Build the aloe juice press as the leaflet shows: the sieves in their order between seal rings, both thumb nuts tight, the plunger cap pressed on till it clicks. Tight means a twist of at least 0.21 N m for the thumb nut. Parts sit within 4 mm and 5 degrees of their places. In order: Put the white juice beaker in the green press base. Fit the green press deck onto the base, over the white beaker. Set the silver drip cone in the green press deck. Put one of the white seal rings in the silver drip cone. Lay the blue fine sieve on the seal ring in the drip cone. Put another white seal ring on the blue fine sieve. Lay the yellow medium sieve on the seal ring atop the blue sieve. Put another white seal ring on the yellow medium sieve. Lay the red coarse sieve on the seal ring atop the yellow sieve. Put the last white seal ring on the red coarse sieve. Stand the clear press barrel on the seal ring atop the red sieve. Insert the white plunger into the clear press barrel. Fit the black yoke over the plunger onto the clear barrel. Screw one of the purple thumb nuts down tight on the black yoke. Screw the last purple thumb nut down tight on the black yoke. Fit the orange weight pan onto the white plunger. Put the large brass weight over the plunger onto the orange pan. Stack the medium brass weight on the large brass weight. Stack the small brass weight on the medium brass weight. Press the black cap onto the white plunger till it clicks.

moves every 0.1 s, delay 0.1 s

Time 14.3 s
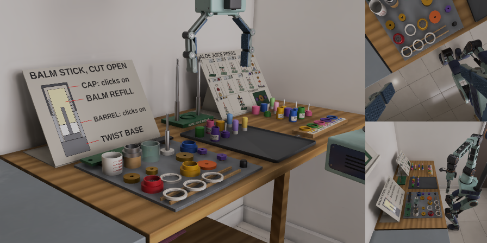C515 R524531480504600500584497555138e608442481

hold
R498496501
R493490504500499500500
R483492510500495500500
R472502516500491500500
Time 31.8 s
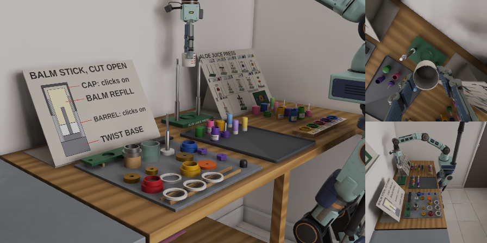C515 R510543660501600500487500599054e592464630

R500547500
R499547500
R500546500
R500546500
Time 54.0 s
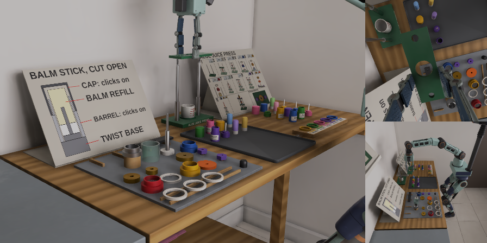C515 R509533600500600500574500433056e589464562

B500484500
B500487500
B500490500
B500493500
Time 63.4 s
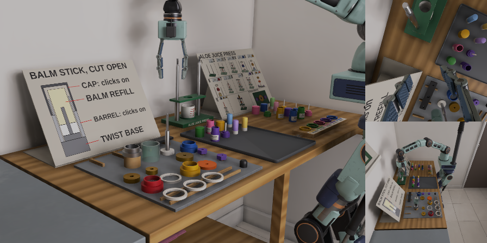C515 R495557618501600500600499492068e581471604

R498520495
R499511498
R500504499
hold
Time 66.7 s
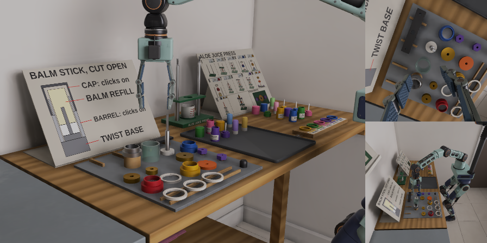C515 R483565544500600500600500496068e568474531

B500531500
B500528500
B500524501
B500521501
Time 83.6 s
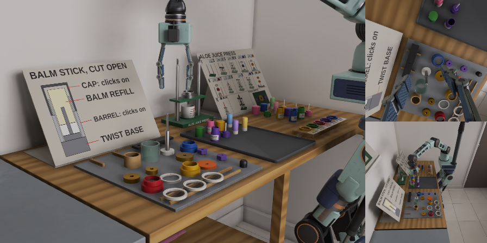C515 R498557569501600500599499488070e584466580

R498522485
R499515493
R500507498
R500502500500501500500
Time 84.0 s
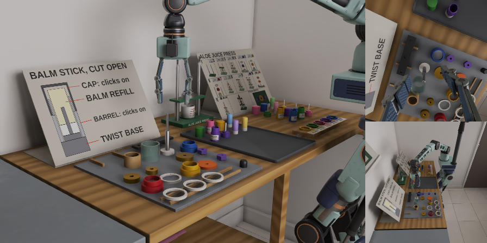C515 R497565563500600500599500488070e581472576

hold
hold
B499501500
B495504500
B489510500
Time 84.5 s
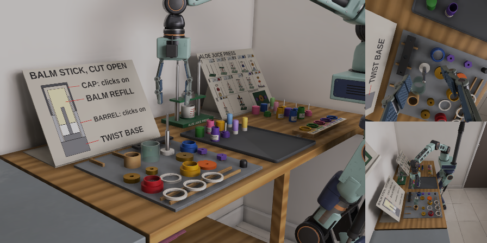C515 R497565563500600500599500487070e581472576

B481517500
B473523499
B468527499
B464531499
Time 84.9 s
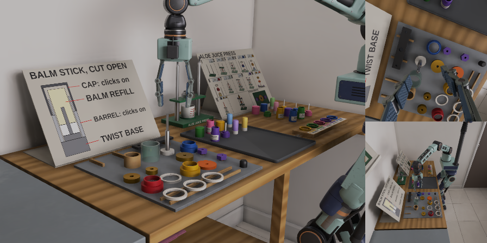C515 R499565553500600500599500487070e582472566

B462533499
B462533499
B464531499
B467528499
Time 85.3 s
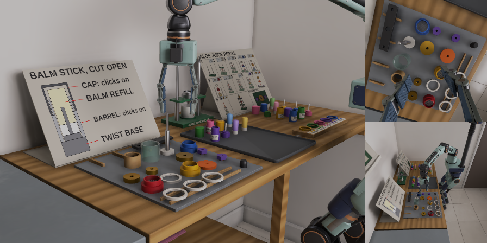C515 R501565532500600500599500486070e585472544

B472524500
B478519500
B485513500
hold
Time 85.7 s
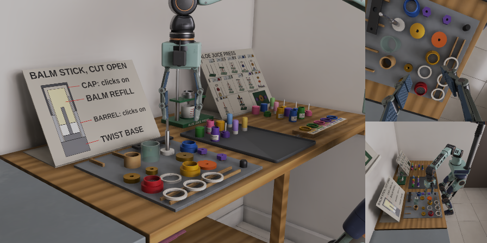C515 R503565515500600500599500486070e587472528

B499504500
B501511500
B500519500
B500522500
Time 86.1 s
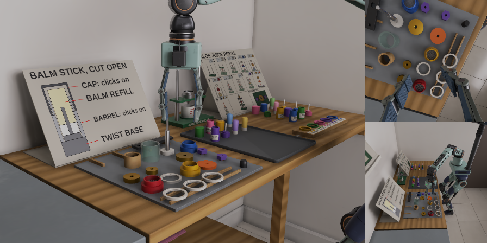C515 R502565512500600500599500486070e586472524

B500519500
B500512500
hold
hold
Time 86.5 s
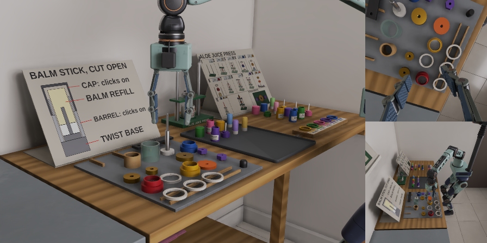C515 R497565506500600500599500486070e581472518

hold
hold
hold
hold
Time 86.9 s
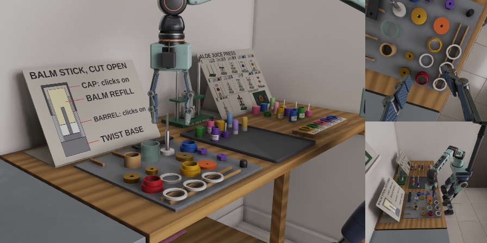C515 R497565506500600500599500486070e581472518

R500509500
R500519499
R500530499
R500538499
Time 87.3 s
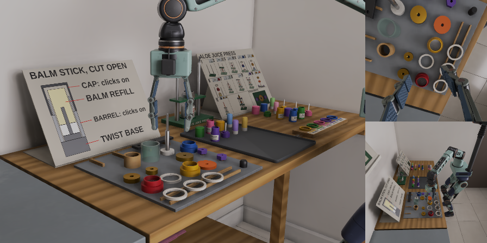C515 R497571506500600500599500486070e580474518

R499542500
R499541500
R500536500
R500529500
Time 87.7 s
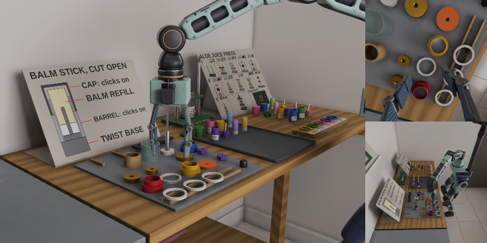C515 R497589506501600500599499486070e577483517

R500520500
R500513500
hold
R500502500
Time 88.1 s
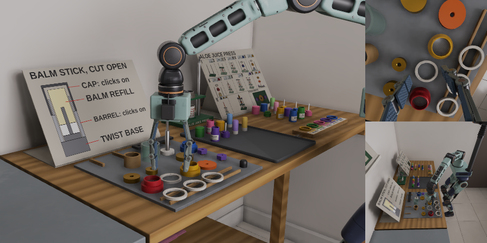C515 R497597506500600500599500486070e575488517

R500500500
hold
R500501500
R500507500
R501514500
R501515500500500501500
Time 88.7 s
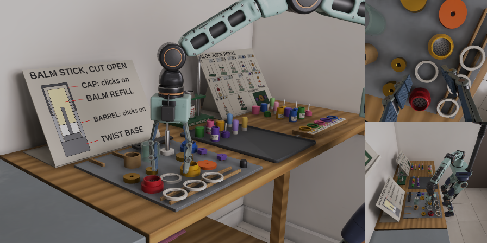C515 R497598506500600500599500486070e575489517

R500510500
R500505500
hold
hold
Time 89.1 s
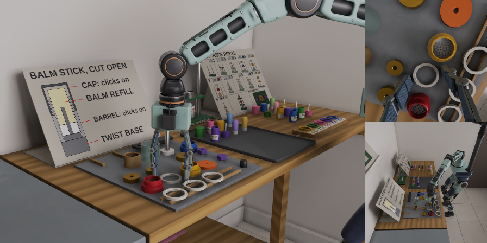C515 R497603506499600500599501486070e574491517

R500500500500500500479
hold
hold
hold
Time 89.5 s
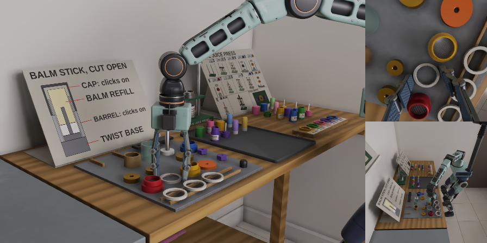C515 R497603506500600500599501486057e574491517

hold
hold
R500498500
R500492500
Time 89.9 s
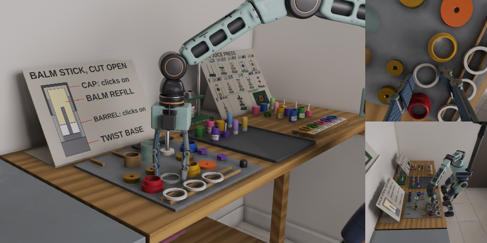C515 R497603506499600500599501486056e574492517

R500485500
R500479500
R500478500
R501482500
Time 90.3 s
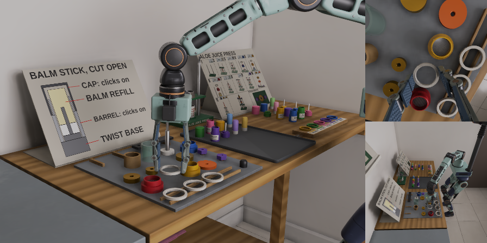C515 R497596506499600500599501486056e575487517

R501489500500500499500
hold
hold
hold
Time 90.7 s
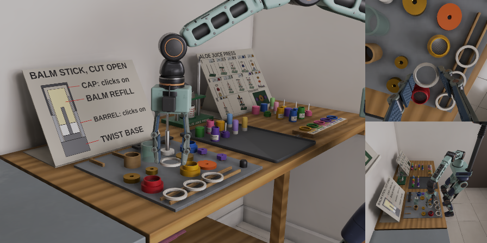C515 R497592506500600500599500486056e576484517

hold
R500489504
R501478509
R503468520
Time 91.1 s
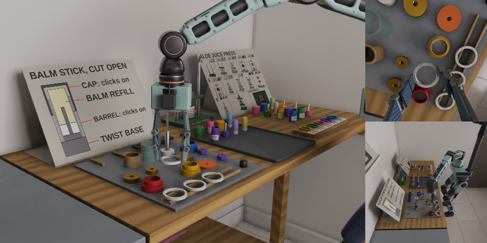C515 R497589507500600500599500486056e577483517

R504465529500499500500
R505464535
R506466538500499499500
R506467540500498499500
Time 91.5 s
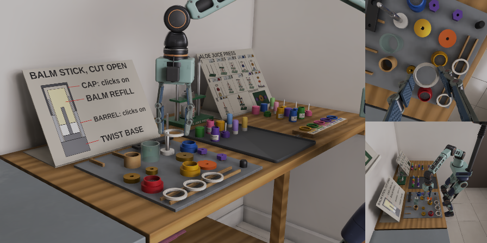C515 R499573520499600500599501487056e580471524

R505469541
R506469542501499500500
R506470543501499500500
R506472542500499499500
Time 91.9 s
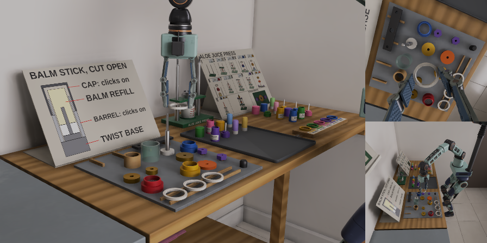C515 R502559538499600500599501490056e585461533

R506473542500499499500
R506473544500498500500
R506473545
R506475545501499500500
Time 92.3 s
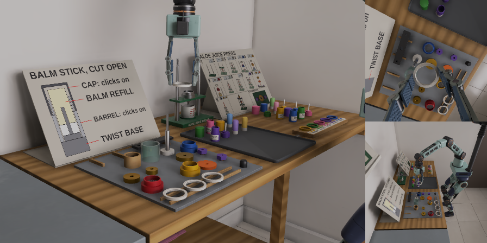C515 R505547558499600499600501492056e589456542

R506477545501499500500
R507477546
R507478547500499499500
R506480547500498499500
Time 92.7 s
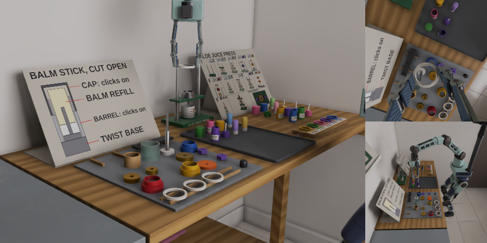C515 R508536578499600500600501493056e591455550

R506484547
R506491543
R506498537501499500500
R503505523
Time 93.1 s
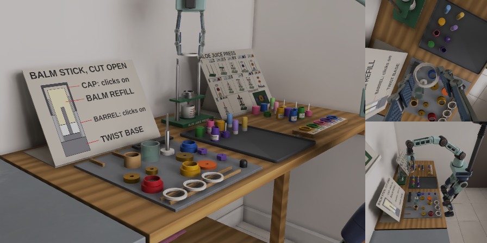C515 R510531597500600499600500495056e591460561

R501509511
R500506503
R500502501
hold
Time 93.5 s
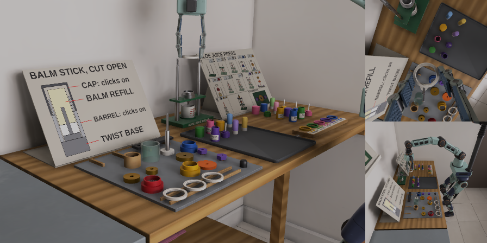C515 R511533602500600500600500496056e590462564

hold
B500499500
B500495500
B500487500
B499481500
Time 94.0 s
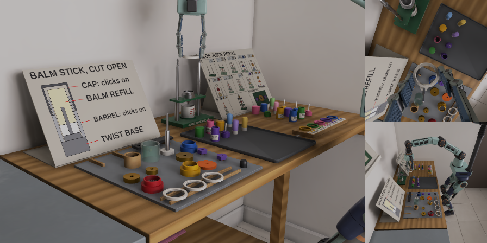C515 R512533603500600501600500496056e591462564

B499479499
B500483499
B500491500
B503496500
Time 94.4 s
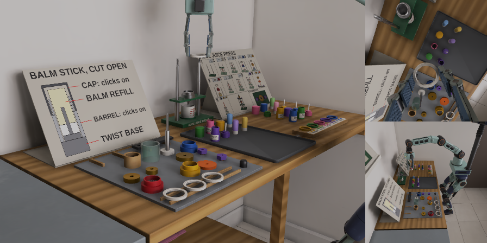C515 R518533609500600500600500495056e597462571

R499500498500500500500 B510493500
B518486500
B525479500
B531473500
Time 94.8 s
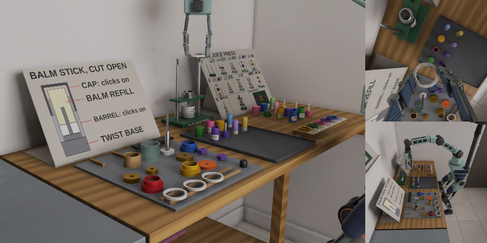C515 R517533616500600500600500495056e596462576

B535469501
B538467501
B540466500
B539468500
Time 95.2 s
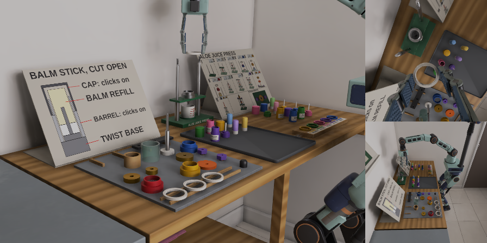C515 R514533636500600500600500496056e594462596

B535470500
B531474500
B525478500
B518485500
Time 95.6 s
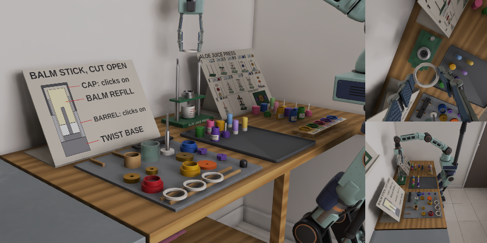C515 R511533656500600500600500496056e591462616

B510491500
hold
hold
hold
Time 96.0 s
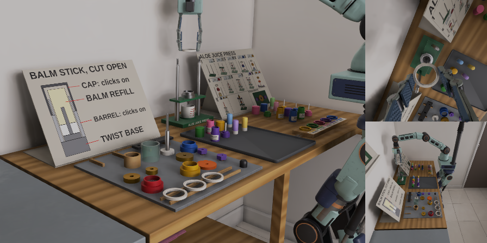C515 R511533661500600500600500496056e590462623

hold
hold
hold
hold
R500511500
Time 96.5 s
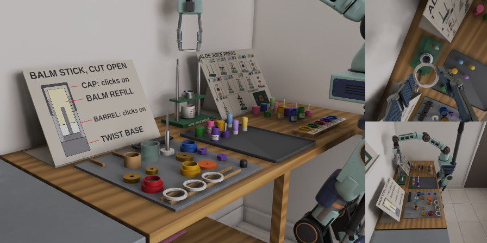C515 R511533661500600500600500496056e591462623

R500524499
R499536499
R499542499
R499546500
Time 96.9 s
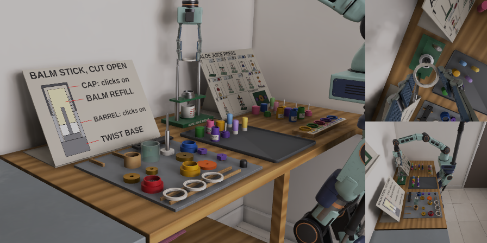C515 R511545661500600500600500496056e590463623

R499545500
R500542500
R500536500
R500526500
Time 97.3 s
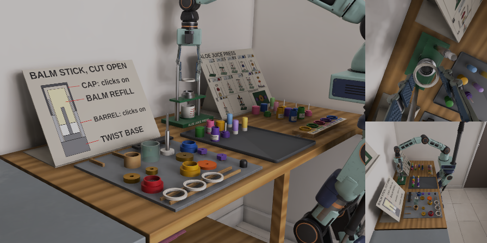C515 R511565661500600500600500496056e587468624

R500516500
R500508500
hold
hold
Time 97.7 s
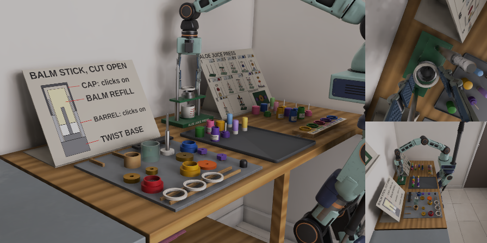C515 R511571661500600500600500496056e586471624

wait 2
R500504499
R501509499
R501511499
R500509500
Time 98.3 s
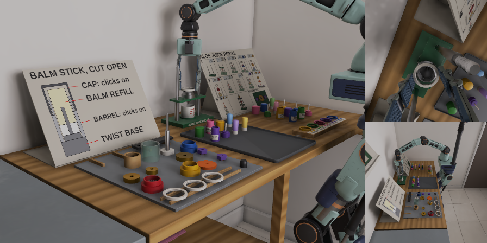C515 R511573660500600500600500496056e585472624

R500507500
R500506500
R500504500
R500502500
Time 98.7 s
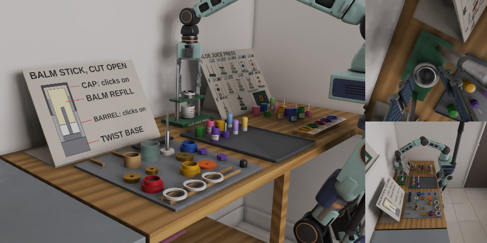C515 R511576660500600500600500496056e585473625

hold
hold
R500501500500500500515
R500501500500500500509
hold
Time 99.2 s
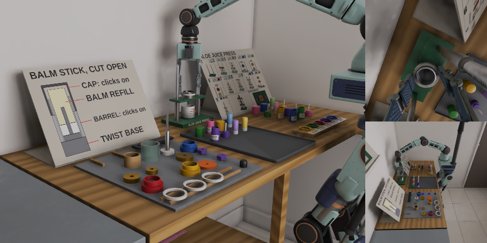C515 R511576660500600500600500496056e585473625

hold
R500493500
R500482500
R500469500
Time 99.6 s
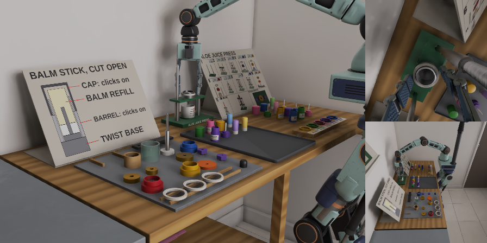C515 R511576660500600500600500496065e585473625

R500458500
R500449500
R500448500
R500450499
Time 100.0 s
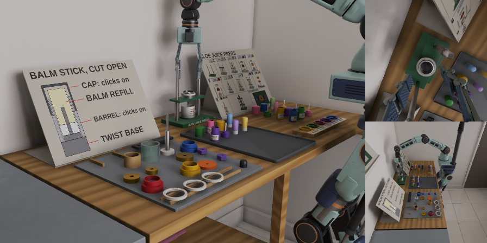C515 R511558660499600500600501496065e588466623

R501453497
R500459488500497499500
R500469474500493499500
R499482461500491500500
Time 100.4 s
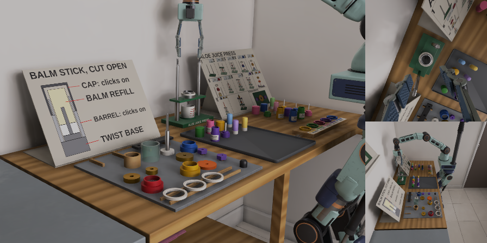C515 R511537658500600500600500497065e591460621

R500493452500489500500
R500501449500488499503
R499507448500488499500
R499512450500487500500
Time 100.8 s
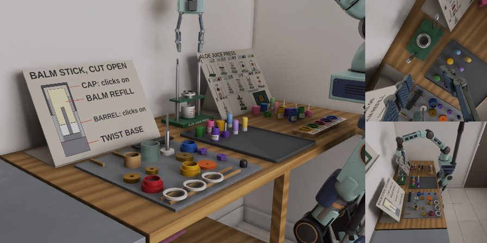C515 R511533638500600500599500514068e594452612

R500514450499486500500
R500516450499486500500
R499518452500486500500
R499521451500485500500
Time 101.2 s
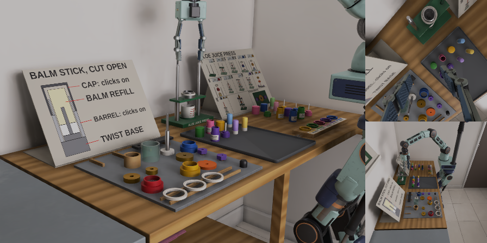C515 R510539616500600500594500533068e595449603

R500522452500485500500
R500523454500486500500
R499525455499487500500
R499528456499487500500
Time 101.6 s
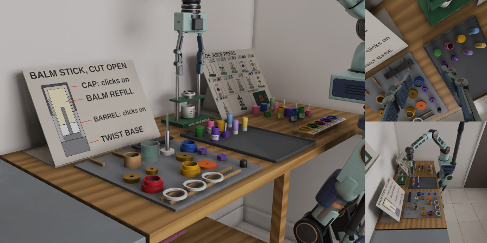C515 R510548595500600501584500554068e594450595

R500530457500487500500
R500532460500487500500
R500535461499488500500
R499539467499489500500
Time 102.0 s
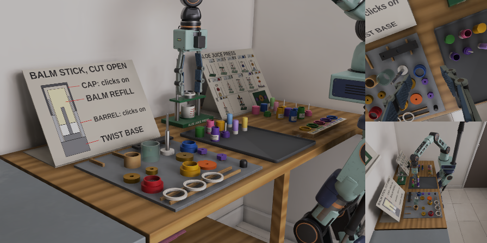C515 R510562576501600500572499570068e589456588

R499543475500491501500
R499545484500494501500
R500542493
R500533499
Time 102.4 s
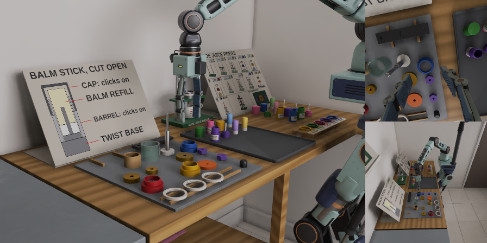C515 R510580565501600500562499579068e583466582

R500522501
R500512500
hold
R500501500
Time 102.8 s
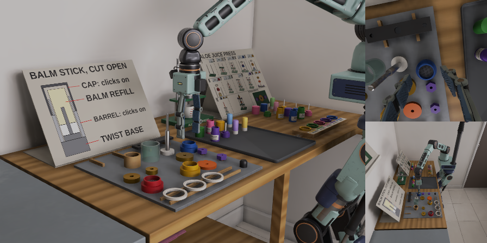C515 R510591565500600500561500579068e580471582

hold
hold
R501507500
R502515499
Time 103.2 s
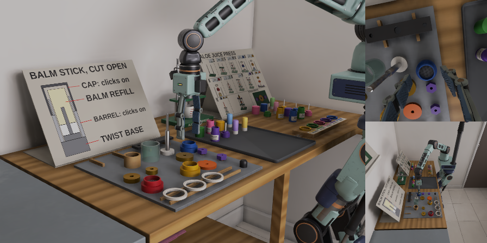C515 R510592564500600500561500579068e580471582

R501521499
R500522500
R500517500
R500511500
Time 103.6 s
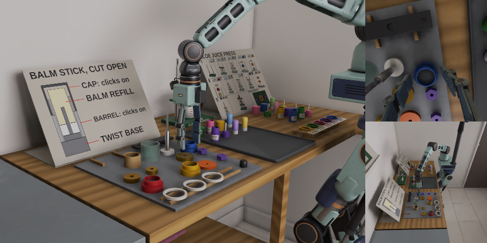C515 R510601564501600500561500579068e578476581

hold
R500502500
R500500500500500500480
hold
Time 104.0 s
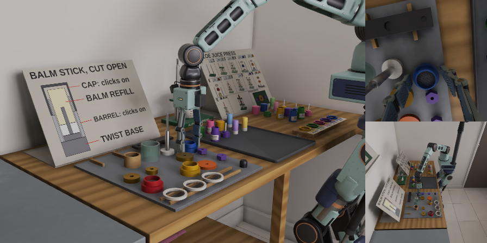C515 R510603564500600500561500579068e577478581

hold
hold
hold
hold
